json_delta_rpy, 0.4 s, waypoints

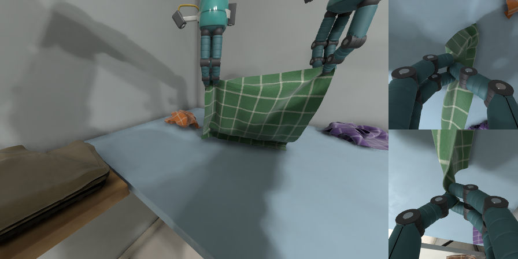R 533 -202 196, 14 0 -99, 99 0 14, 0, tips 0 -4 145, 12 3 147, -12 2 146. L 536 33 170, 14 -1 -99, 99 -4 15, 0, tips 0 4 144, 12 -8 147, -12 -3 145. Base. Head 10 22. Camera 193 16 173, 91 16 -38, 17 -98 0

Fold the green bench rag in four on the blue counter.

{"right": {"position": {"x": -30.7, "y": -0.2, "z": -21.1}, "rotation": {"roll": -0.2, "pitch": 4.3, "yaw": 0.0}, "thumb": {"thumb_x": 0.0, "thumb_y": 28.4, "thumb_z": -18.8}, "index": {"index_x": 0.0, "index_y": -23.9, "index_z": -14.3}, "middle": {"middle_x": 0.0, "middle_y": -21.9, "middle_z": -12.5}}, "left": {"position": {"x": -30.4, "y": -0.4, "z": -20.5}, "rotation": {"roll": -0.2, "pitch": 4.2, "yaw": -0.1}, "thumb": {"thumb_x": 0.0, "thumb_y": -25.3, "thumb_z": -16.8}, "index": {"index_x": 0.0, "index_y": 23.7, "index_z": -13.0}, "middle": {"middle_x": 0.0, "middle_y": 15.7, "middle_z": -9.5}}, "base": {"forward": -0.2, "left": -0.1, "turn_left": 0.0}}
